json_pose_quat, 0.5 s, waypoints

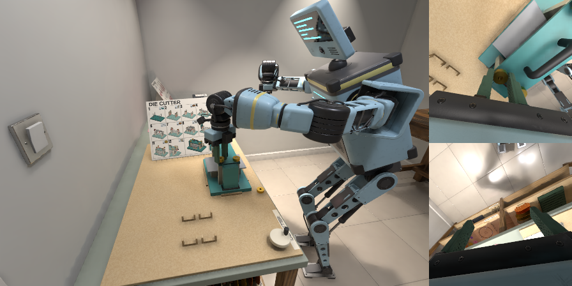R 383 -203 1041, 0 0 -100, 0 100 0, 110. L 602 352 984, 1 -1 -100, -66 -75 0, 27. Base. Camera 539 996 1359, 12 -89 -43, -99 -12 -3
{"right": {"position": [0.383, -0.203, 1.041], "rotation": [0.000, 0.000, -1.000, -0.001], "gripper": 0.110}, "left": {"position": [0.602, 0.352, 0.984], "rotation": [0.002, 0.935, -0.355, 0.005], "gripper": 0.027}, "base": [0.000, 0.000, 0.000]}

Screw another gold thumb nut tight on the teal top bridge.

{"right": {"position": [0.383, -0.202, 1.041]}, "left": {"position": [0.602, 0.355, 0.981], "rotation": [0.002, 0.935, -0.355, 0.000], "gripper": 0.013}}
